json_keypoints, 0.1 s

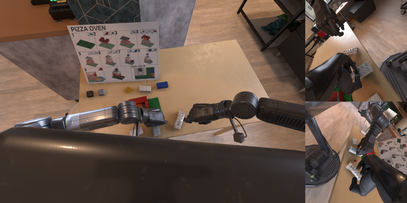R 224 -171 94, 0 0 -100, 0 100 0, 14, tips 18 26 107, 17 68 108, 7 44 74, -10 40 66, -22 39 60. L 215 3 26, 0 0 -100, -25 97 0, 8, tips 17 -29 107, 18 -61 109, 7 -44 69, -10 -40 62, -21 -39 56. Base. Head 5 66. Camera 54 4 693, 39 4 -92, 9 -100 0
{"right": {"points": [224.6, -170.7, 213.6, 224.6, -188.0, 93.6, 224.4, -153.6, 93.6], "thumb": [17.7, 26.4, 106.5], "index": [17.1, 67.8, 107.7], "middle": [6.6, 43.8, 74.2], "ring": [-9.7, 40.4, 65.9], "little": [-21.5, 38.7, 59.6]}, "left": {"points": [215.4, 3.1, 146.5, 211.5, 16.2, 26.4, 218.5, -10.9, 26.5], "thumb": [17.4, -29.5, 106.9], "index": [17.8, -61.1, 108.6], "middle": [6.6, -43.8, 69.4], "ring": [-9.5, -40.5, 62.0], "little": [-21.3, -39.3, 56.0]}, "base": [0.0, 0.0, 0.000], "head": [0.086, 1.153]}

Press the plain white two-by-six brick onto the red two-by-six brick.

{"right": {"points": [224.6, -170.6, 213.6, 224.6, -187.9, 93.6, 224.4, -153.6, 93.6], "thumb": [17.8, 27.0, 106.4], "index": [16.9, 67.9, 107.7], "middle": [6.6, 43.8, 74.3], "ring": [-9.7, 40.4, 65.2], "little": [-21.4, 38.6, 59.7]}, "left": {"points": [215.7, 3.5, 161.1, 212.1, 15.1, 41.0, 218.3, -9.0, 41.1], "thumb": [17.4, -30.9, 105.3], "index": [18.4, -57.6, 106.6], "middle": [6.6, -43.7, 69.3], "ring": [-9.6, -40.5, 61.8], "little": [-21.1, -39.8, 55.6]}, "base": [-0.1, 0.1, 0.000]}
